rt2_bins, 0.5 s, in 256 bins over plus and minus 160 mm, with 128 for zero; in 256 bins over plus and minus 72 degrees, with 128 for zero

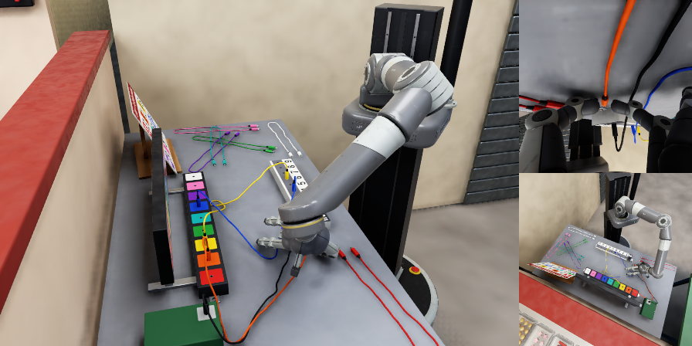R 541 -11 813, -60 -20 -77, 18 -98 11, 17, tips 0 -21 157, 30 125 157, 0 19 160, -30 124 157. Base. Camera 1370 367 1535, -74 -47 -48, -53 85 -1

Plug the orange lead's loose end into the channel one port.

0 128 128 126 128 128 128 242 128 132 128 128 128 128 128 124 128 128 128 128 128 128 128
